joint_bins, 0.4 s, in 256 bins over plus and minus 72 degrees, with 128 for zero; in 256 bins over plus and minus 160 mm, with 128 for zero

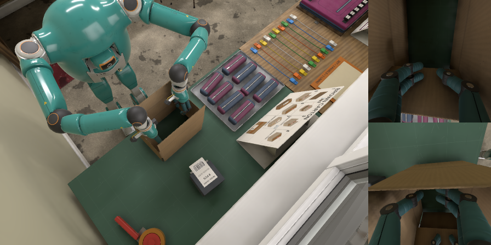R joints 101 31 -59 72 78 -92 -126, 587 3 149, 10 12 -99, -99 -11 -11, 24, tips 0 -21 145, 12 20 147, -12 20 147. L joints 83 59 -47 103 80 -96 66, 528 178 144, 12 -8 -99, -99 -12 -11, 26, tips 0 23 146, 12 -21 146, -12 -19 146. Torso joints 420. Base. Camera 931 -56 1096, -32 20 -93, 57 82 -2

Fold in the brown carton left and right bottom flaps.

131 128 131 128 130 126 128 54 128 128 128 128 130 128 128 128 128 131 128 131 128 131 126 130 53 128 128 128 128 128 128 128 128 129 128 128 128 128
